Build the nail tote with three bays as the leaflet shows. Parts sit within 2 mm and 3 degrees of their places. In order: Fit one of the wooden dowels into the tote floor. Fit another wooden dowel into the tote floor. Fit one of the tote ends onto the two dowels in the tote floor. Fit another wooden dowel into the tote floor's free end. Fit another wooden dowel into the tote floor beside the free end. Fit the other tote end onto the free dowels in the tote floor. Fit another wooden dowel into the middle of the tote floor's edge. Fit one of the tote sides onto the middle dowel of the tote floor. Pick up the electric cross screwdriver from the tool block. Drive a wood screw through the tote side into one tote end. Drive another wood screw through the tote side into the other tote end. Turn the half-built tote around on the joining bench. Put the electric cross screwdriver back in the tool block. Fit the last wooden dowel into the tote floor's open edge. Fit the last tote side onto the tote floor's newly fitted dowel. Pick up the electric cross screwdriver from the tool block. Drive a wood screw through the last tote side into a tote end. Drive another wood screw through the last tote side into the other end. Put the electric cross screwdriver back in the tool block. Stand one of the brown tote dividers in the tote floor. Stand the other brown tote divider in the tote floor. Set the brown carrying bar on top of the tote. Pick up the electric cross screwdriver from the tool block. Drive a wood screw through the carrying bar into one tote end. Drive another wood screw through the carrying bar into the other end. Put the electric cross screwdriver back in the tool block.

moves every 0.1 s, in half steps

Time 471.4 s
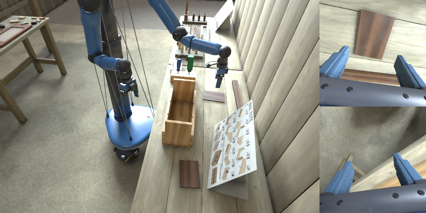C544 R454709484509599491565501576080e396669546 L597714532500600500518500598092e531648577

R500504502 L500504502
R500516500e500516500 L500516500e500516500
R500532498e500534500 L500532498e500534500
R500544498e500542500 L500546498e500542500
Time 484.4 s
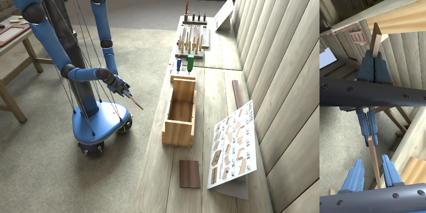C544 R442716510541587529571450550038e351687531 L447731518557501418571450549007e393692633

hold
hold
R510522512502502500500
R520542520
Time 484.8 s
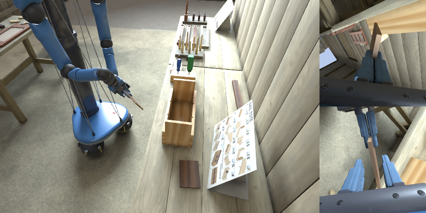C544 R443719511541587529571450549038e351687531 L447731518557501418571450549007e393691633

R520542518
R514530512
R506516506
hold
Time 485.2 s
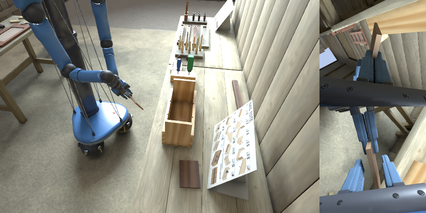C544 R446725514541587529571450549038e351687532 L447731518557501418571450549007e393692633

hold
hold
R500500500500500500462
hold
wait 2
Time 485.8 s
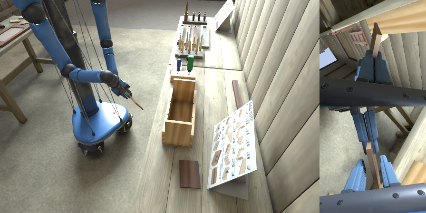C544 R446725513541587529571450549024e351687532 L447731518557501418571450549007e393692633

hold
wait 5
L500498500500500500526
hold
hold
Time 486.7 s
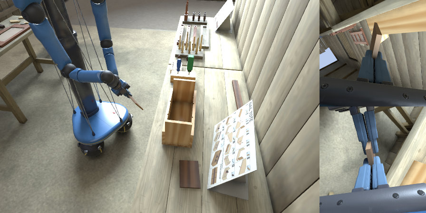C544 R446725513541587529571450549007e351687532 L447731518557501418571450549007e393692634

R500500500500500500500
hold
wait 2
L500500500
hold
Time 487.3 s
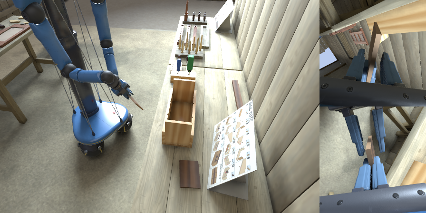C544 R446725513541587529571450549007e352687532 L447731518557501418571450549033e393692633

hold
R496492498 L482500526
R494486496 L466500550
R492482494498498500500 L466502556498496506500
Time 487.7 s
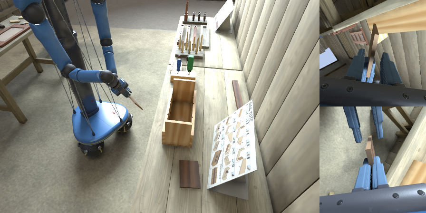C544 R445723513540587529571450549007e351687532 L442731525557501418571451549033e392691639

R492482490494496500500 L478500550496492512500
R492478478488492502500 L488504550496484522500
R494474464484488504500 L498506554498478532500
R500472452484488504500 L506508556504474538500
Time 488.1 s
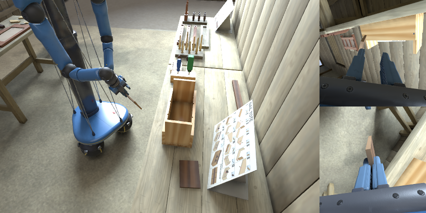C544 R444718507537590524569456558007e353686530 L441732537567512426572465560033e392689649

R503472442482490502500 L510508556508470538500
R507470430482490502500 L512510556514470540500
R511470422482490504500 L514512556520470542500
R513468410482490504500 L515512558526470542500
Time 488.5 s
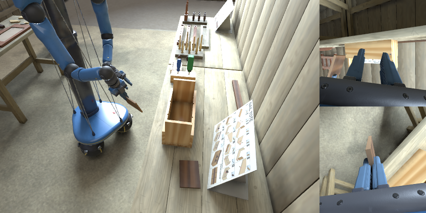C544 R446712491533593514565467569007e360682524 L444734549573541446566478572033e392687657

R513466400480490506500 L515512562532472546500
R511462396482490508500 L513510568536478548500
R507458398482490510500 L511504572538482550500
R501454402484488512500 L509498580536486554500
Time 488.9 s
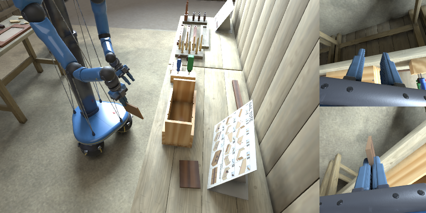C544 R448704468526597504560480577007e370673512 L446735564558577473561481577033e386687656

R495452406486486516500 L509492588532490556500
R489446412486486520500 L507484600528494556500
R483442422488486520500 L503476606520496556500
R484450444492486518500 L499476592512498546500
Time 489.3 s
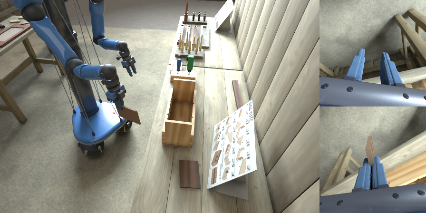C544 R445692450511599498553496585007e379660501 L447731586521597490565494576033e377688646

R486462464496490514500 L497480570508498532500
R492478484 L498490540504498518500
R498492496498500502500
R500500500498500500500
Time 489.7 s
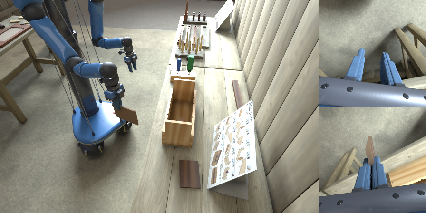C544 R444689447506600497551500586007e382654497 L446729592510599492565500576033e375689640

L502500502502498500500
hold
hold
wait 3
L502500500
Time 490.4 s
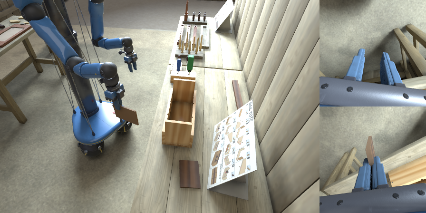C544 R444689447506600497550500586007e382655498 L447729593510599493564499577033e376689640

hold
hold
hold
B502501503
B507504512
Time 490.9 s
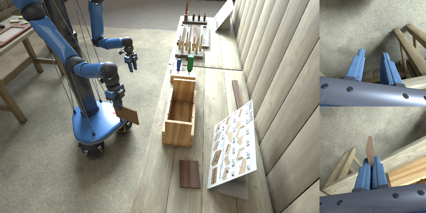C544 R445689447507600497550499587007e382655498 L447729593510599493564499577033e376689640

B514508525
L504502502 B521511537
B527514546
B530517552
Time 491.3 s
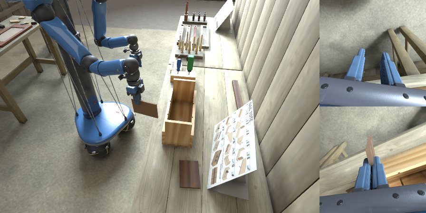C544 R473689458507600498539499592007e402655500 L458729603511599494554499584033e381689641

B531518555
B530518555
B528516552
B524514545
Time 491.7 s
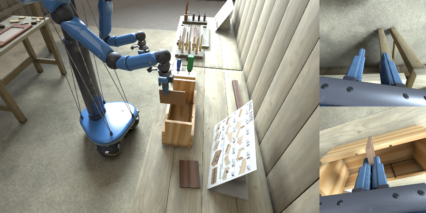C544 R510689479507600499523500597007e433655509 L471729620512599496539499592033e389689644

R496496501 B519511536
B513507524
B506503511
hold
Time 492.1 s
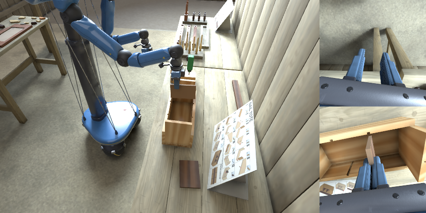C544 R523689489507600499518500598007e447655515 L476729627512599496534499594033e392689646

hold
hold
hold
hold
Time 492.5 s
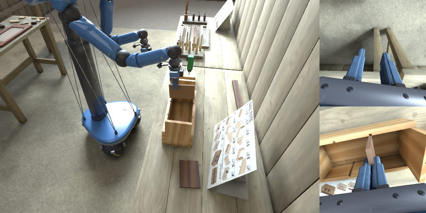C544 R521689488507600499518499598007e446655515 L474729626512599497534499594033e392689646

hold
hold
hold
hold
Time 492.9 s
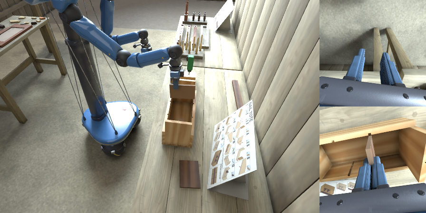C544 R522689488507600499518500598007e446655515 L475729626512599497534499594033e392689646

R499504497
R501510496
R501520498
R500524500
